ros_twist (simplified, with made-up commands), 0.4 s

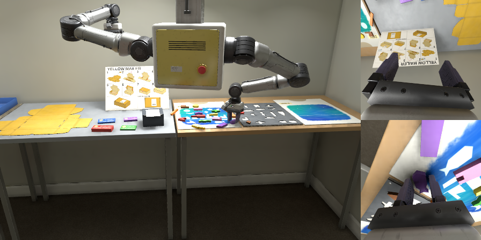R 274 -215 29, 0 0 -100, 40 92 0, 37. L 366 515 446, 0 0 -100, 0 100 0, 94. Base. Camera -1267 -189 613, 92 17 -36, 18 -98 -1

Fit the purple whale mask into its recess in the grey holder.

right_twist: {linear: {x: 0.000, y: 0.000, z: -0.010}, angular: {x: 0.00, y: 0.00, z: 0.00}}
right_gripper: {position: 0.037}
left_twist: {linear: {x: 0.000, y: 0.000, z: 0.000}, angular: {x: 0.00, y: 0.00, z: 0.00}}
left_gripper: {position: 0.094}
cmd_vel: {linear: {x: 0.000, y: 0.000}, angular: {z: 0.000}}
